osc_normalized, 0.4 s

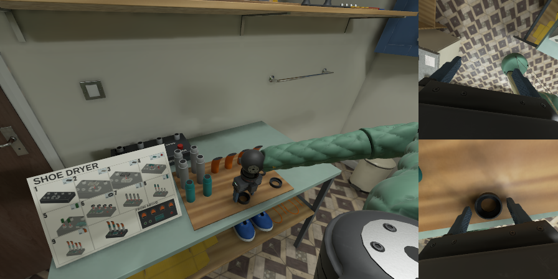R 470 -480 31, 9 -2 -100, -17 -99 0, 76. L 527 692 539, 0 0 -100, 0 -100 0, 110. Base. Head -35 33. Camera 129 -51 661, 68 -49 -54, -58 -81 0

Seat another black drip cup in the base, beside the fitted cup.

[-0.001, 0.000, -0.041, 0.000, 0.000, 0.000, -0.38, 0.000, 0.000, 0.000, 0.000, 0.000, 0.000, -1.00, 0.000, 0.000, 0.000, 0.000, 0.000]
